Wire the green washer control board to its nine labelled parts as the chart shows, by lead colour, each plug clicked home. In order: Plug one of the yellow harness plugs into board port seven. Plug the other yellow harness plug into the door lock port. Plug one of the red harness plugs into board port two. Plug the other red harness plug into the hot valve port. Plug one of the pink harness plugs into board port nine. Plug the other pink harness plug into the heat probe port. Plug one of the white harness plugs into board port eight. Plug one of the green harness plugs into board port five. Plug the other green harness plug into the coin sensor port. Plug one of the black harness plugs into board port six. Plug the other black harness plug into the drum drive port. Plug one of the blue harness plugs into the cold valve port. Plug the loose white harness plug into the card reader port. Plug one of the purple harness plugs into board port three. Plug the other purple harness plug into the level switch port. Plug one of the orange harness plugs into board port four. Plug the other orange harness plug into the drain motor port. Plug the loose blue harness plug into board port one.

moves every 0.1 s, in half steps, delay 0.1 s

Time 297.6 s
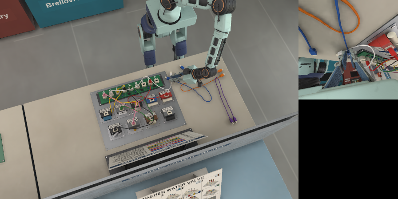C569 R550880429439576522466500406013e600759470

R501506497
R501506497
R500506500
hold
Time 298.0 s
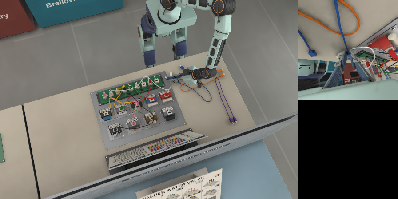C569 R550882429439576522466500406013e600760469

R500500500
hold
R498500501
hold
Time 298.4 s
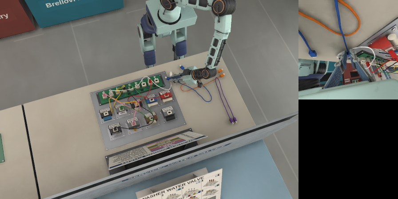C569 R550882429439576522466500406013e600760469

hold
hold
R500500500500502500487
hold
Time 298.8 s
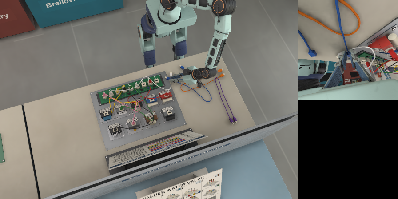C569 R550882429439576522466500406013e600760469

hold
hold
hold
hold
